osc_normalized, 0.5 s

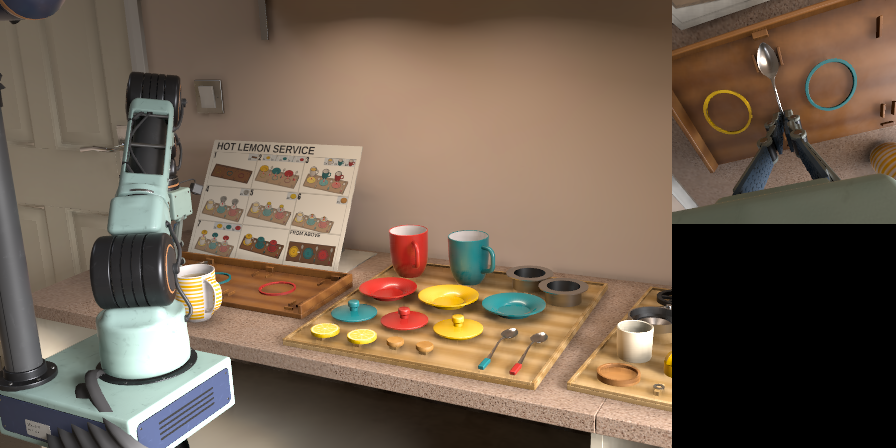R 519 375 835, -1 -1 -100, 0 -100 1, 5. Base. Camera -829 -866 1411, 82 50 -27, 50 -86 -6

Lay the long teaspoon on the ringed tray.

[0.001, 0.001, -0.003, 0.000, 0.000, 0.000, 0.71, 0.000, 0.000, 0.000]
